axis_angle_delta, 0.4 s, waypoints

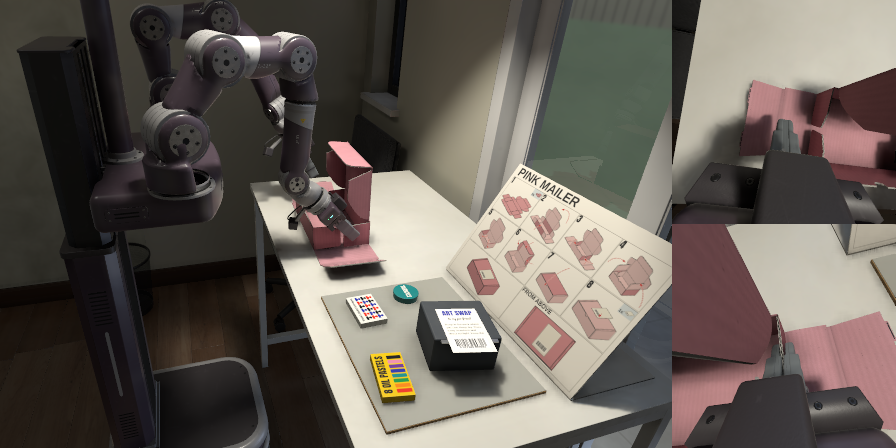R 461 -115 862, 69 -2 -72, -4 -100 -1, 6. L 440 186 916, 46 -7 -88, -5 -100 6, 0. Base. Camera 65 -1095 1433, 30 84 -46, 95 -32 4

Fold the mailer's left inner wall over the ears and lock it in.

right position: 0.1 0.2 -0.9; rotation: -0.32 0.77 0.55 1.4; gripper: 0.0
left position: 1.4 7.0 -1.4; rotation: -0.86 -0.50 0.09 14.2
base: 0.0 0.0 0.0
